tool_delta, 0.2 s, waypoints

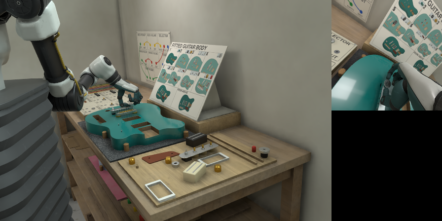R -180 365 1258, 0 100 0, 95 0 32, 13, tips 15 28 106, 21 67 107, 6 45 69, -10 42 62, -22 40 56. Base. Camera 1272, -2 30 95, 100 7 0

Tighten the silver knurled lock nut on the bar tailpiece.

R500500500500500500496t489503500i510495500m500500499r500500500l500500500 B500500500
